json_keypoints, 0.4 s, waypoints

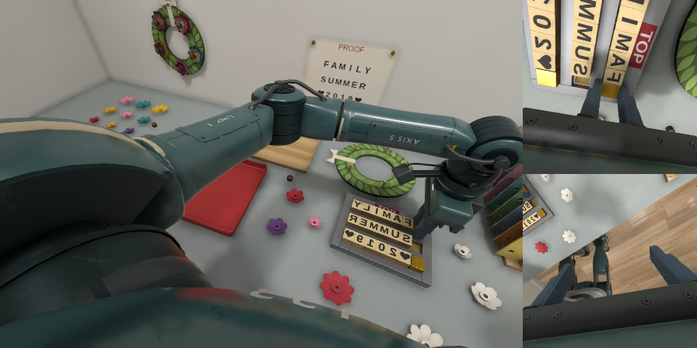R 318 -269 1134, 0 0 -100, 0 -100 0, 110. L 489 -10 829, 1 -1 -100, 96 27 1, 23. Base. Head 42 46. Camera 89 55 1237, 52 47 -71, 67 -74 0
{"right": {"points": [318.3, -268.7, 1254.0, 318.2, -203.6, 1134.0, 318.2, -333.6, 1133.9]}, "left": {"points": [487.8, -8.9, 948.7, 509.6, -4.1, 828.9, 468.1, -15.7, 828.6]}, "base": [0.0, 0.0, 0.000], "head": [0.740, 0.796]}

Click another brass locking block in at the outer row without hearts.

{"right": {"points": [318.3, -268.5, 1254.8, 318.3, -203.5, 1134.8, 318.3, -333.5, 1134.8]}, "left": {"points": [489.1, -9.9, 950.7, 513.8, -3.4, 830.5, 462.7, -17.8, 831.0]}, "head": [0.738, 0.796]}
